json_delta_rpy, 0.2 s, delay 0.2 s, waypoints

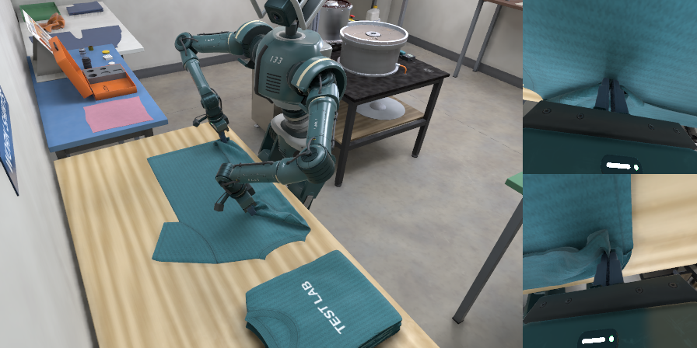R 206 -205 823, -25 0 -97, -1 -100 0, 2. L 312 246 821, -41 0 -91, -1 -100 0, 5. Base. Camera 789 1113 1751, -40 -68 -61, -87 49 2

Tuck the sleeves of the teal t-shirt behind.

{"right": {"position": {"x": 2.5, "y": -3.7, "z": 2.0}, "rotation": {"roll": 2.4, "pitch": 0.7, "yaw": 0.0}, "grip": 0.00}, "left": {"position": {"x": 2.7, "y": 0.7, "z": 6.0}, "rotation": {"roll": -0.1, "pitch": -0.1, "yaw": 0.0}, "grip": 0.06}, "base": {"forward": -0.1, "left": 0.0, "turn_left": 0.0}}
